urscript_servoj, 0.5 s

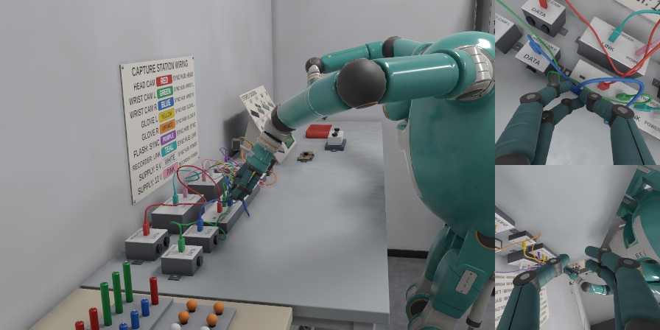R joints 67 91 -64 92 -33 77 16, 415 -308 1005, -12 74 -67, -97 7 25, 23, tips 0 -21 145, 12 19 147, -12 19 147. L joints 80 71 -83 109 -133 64 8, 563 303 893, 56 16 -81, 42 -90 10, 0, tips 0 9 144, 12 -15 148, -12 5 141. Torso joints 474. Base. Camera 229 1506 1275, 23 -94 -24, -97 -23 -3
servoj([1.1737, 1.5903, -1.1243, 1.6013, -0.5813, 1.3403, 0.2786]) # right
rq_move(209) # right
set_thumb([0.000, -0.021, 0.145]) # right
set_index([0.012, 0.019, 0.147]) # right
set_middle([-0.012, 0.019, 0.147]) # right
servoj([1.3961, 1.2422, -1.4445, 1.9016, -2.3129, 1.1246, 0.1319]) # left
rq_move(255) # left
set_thumb([0.000, 0.009, 0.144]) # left
set_index([0.012, -0.015, 0.148]) # left
set_middle([-0.012, 0.005, 0.141]) # left
set_torso([0.474])
set_base([0.000, 0.000, 0.0000])

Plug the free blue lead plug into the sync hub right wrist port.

servoj([1.1736, 1.5896, -1.1244, 1.6004, -0.5813, 1.3407, 0.2783]) # right
set_thumb([0.000, -0.020, 0.145]) # right
set_middle([-0.012, 0.020, 0.147]) # right
servoj([1.4191, 1.2223, -1.4216, 1.8325, -2.2432, 1.1111, 0.0867]) # left
set_thumb([0.000, -0.014, 0.131]) # left
set_index([0.012, 0.017, 0.130]) # left
set_middle([-0.012, 0.015, 0.135]) # left
